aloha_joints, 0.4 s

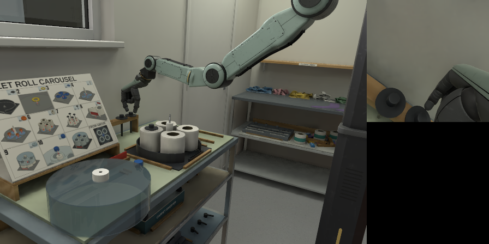R joints 2 44 55 3 -63 -6, 853 4 1011, -1 0 -100, 100 6 -1, 16, tips 19 31 149, 20 81 150, 8 52 89, -13 48 80. Torso joints 773. Base. Camera -119 988 1342, 53 -80 -27, -82 -56 5
[0.033, 0.771, 0.964, 0.058, -1.098, -0.103, 0.14, 0.019, 0.031, 0.149, 0.020, 0.081, 0.150, 0.008, 0.052, 0.089, -0.013, 0.048, 0.080, 0.773, 0.000, 0.000, 0.000]

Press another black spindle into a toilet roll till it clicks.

[0.031, 0.772, 0.916, 0.059, -1.050, -0.104, 0.14, 0.019, 0.031, 0.149, 0.020, 0.081, 0.150, 0.008, 0.053, 0.089, -0.013, 0.049, 0.079, 0.773, 0.000, 0.000, 0.000]
